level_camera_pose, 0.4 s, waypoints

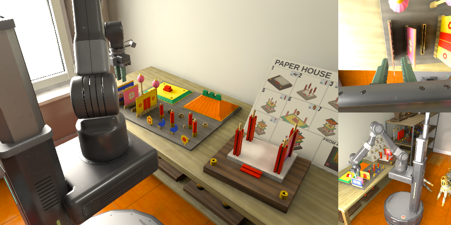R -239 504 1163, 1 100 0, 76 -1 -65, 26. Base. Camera 651, -1 52 86, 100 2 0
R440626541501600500576499435026 B500500500

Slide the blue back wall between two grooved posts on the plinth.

R439629542500600500576499435026
